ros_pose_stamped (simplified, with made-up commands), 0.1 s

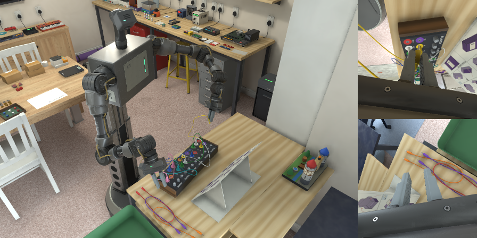R 528 -424 1067, 51 -27 -82, -82 -43 -37, 24. L 500 242 979, 4 -54 -84, 89 -37 27, 10. Base. Camera 1008 -1112 2115, -38 69 -62, 88 47 -2
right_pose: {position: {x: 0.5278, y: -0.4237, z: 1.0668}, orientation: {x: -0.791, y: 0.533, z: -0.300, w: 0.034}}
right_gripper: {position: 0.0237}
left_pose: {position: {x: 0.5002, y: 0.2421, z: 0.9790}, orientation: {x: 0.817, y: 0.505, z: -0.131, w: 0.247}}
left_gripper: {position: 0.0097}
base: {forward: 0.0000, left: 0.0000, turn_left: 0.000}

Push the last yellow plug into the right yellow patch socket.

right_pose: {position: {x: 0.5273, y: -0.4242, z: 1.0669}, orientation: {x: -0.790, y: 0.533, z: -0.300, w: 0.034}}
left_pose: {position: {x: 0.4607, y: 0.1934, z: 1.0002}, orientation: {x: 0.741, y: 0.610, z: -0.177, w: 0.218}}
left_gripper: {position: 0.0000}
